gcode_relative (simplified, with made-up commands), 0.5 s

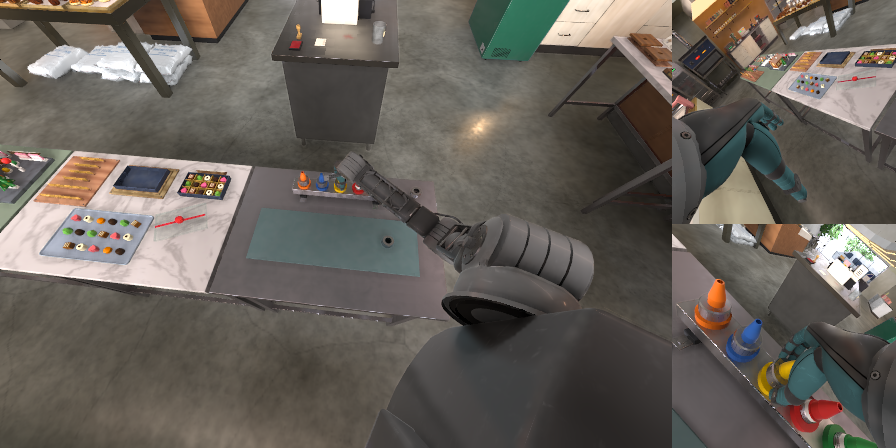R 474 -574 85, -1 0 -100, 65 -76 0, 48, tips 15 15 124, 24 78 126, 6 78 126, -10 40 66. L 553 293 437, 0 0 -100, -100 0 0, 96, tips 15 12 123, 21 -106 124, 4 -106 125, -13 -107 122. Base. Head -60 62. Camera 192 -56 819, 24 -41 -88, -86 -50 0

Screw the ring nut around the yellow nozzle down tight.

T1 G91 G1 X0.2 Y0.2 Z0.2 A0.1 B0.2 C50.2 S48.5
